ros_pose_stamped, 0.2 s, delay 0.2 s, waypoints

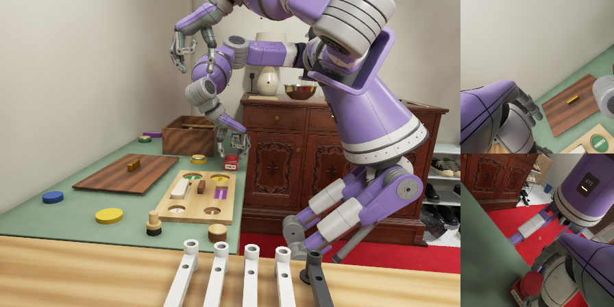R 358 101 808, 0 0 -100, -93 -36 0, 38, tips 15 18 124, 24 71 125, 6 72 126, -10 40 66. L 441 298 1072, 0 0 -100, -100 2 0, 45, tips 15 -9 125, 21 -71 127, 4 -67 126, -10 -40 66. Base. Camera 285 1036 1072, 8 -96 -27, -100 -9 4
right_pose: {position: {x: 0.3576, y: 0.1008, z: 0.8084}, orientation: {x: -0.824, y: 0.567, z: 0.002, w: 0.001}}
right_gripper: {position: 0.0381}
right_thumb: {thumb_x: 0.0149, thumb_y: 0.0185, thumb_z: 0.1243}
right_index: {index_x: 0.0237, index_y: 0.0713, index_z: 0.1251}
right_middle: {middle_x: 0.0063, middle_y: 0.0718, middle_z: 0.1256}
right_ring: {ring_x: -0.0102, ring_y: 0.0403, ring_z: 0.0661}
left_pose: {position: {x: 0.4413, y: 0.2975, z: 1.0717}, orientation: {x: 0.699, y: -0.715, z: -0.001, w: 0.002}}
left_gripper: {position: 0.0448}
left_thumb: {thumb_x: 0.0148, thumb_y: -0.0091, thumb_z: 0.1246}
left_index: {index_x: 0.0208, index_y: -0.0709, index_z: 0.1273}
left_middle: {middle_x: 0.0040, middle_y: -0.0669, middle_z: 0.1257}
left_ring: {ring_x: -0.0098, ring_y: -0.0403, ring_z: 0.0662}
base: {forward: 0.0000, left: 0.0000, turn_left: 0.000}

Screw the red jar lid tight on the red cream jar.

right_pose: {position: {x: 0.3575, y: 0.1008, z: 0.8049}, orientation: {x: -0.743, y: 0.669, z: 0.001, w: 0.001}}
right_gripper: {position: 0.0211}
right_thumb: {thumb_x: 0.0163, thumb_y: 0.0375, thumb_z: 0.1202}
right_index: {index_x: 0.0228, index_y: 0.0621, index_z: 0.1233}
right_middle: {middle_x: 0.0063, middle_y: 0.0642, middle_z: 0.1230}
right_ring: {ring_x: -0.0102, ring_y: 0.0403, ring_z: 0.0609}
left_gripper: {position: 0.0440}
left_thumb: {thumb_x: 0.0146, thumb_y: -0.0086, thumb_z: 0.1245}
left_middle: {middle_x: 0.0035, middle_y: -0.0670, middle_z: 0.1257}
left_ring: {ring_x: -0.0095, ring_y: -0.0403, ring_z: 0.0664}
base: {forward: 0.0005, left: -0.0003, turn_left: 0.000}
